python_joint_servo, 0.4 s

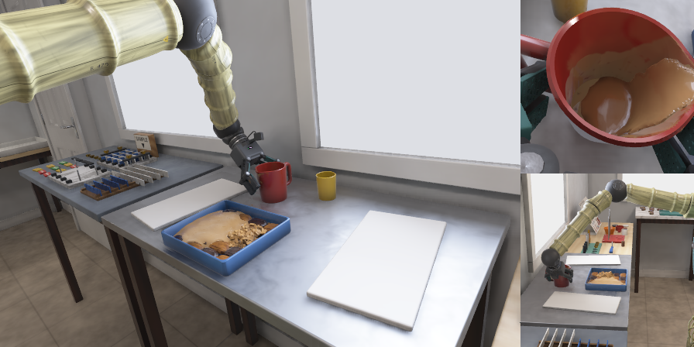R joints 105 -2 38 68 -75 -89 -30, 857 -68 47, -3 -70 -71, -100 5 -1, 103. Torso joints 711. Base. Camera 193 -710 391, 67 68 -32, 68 -73 -12
arm.servo_j([1.835, -0.039, 0.662, 1.186, -1.301, -1.562, -0.520])
arm.gripper.move(0.103)
torso.move(0.711)
base.move(0.000, 0.000, 0.000)

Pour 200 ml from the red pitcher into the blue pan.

arm.servo_j([1.867, -0.073, 0.687, 1.158, -1.267, -1.608, -0.539])
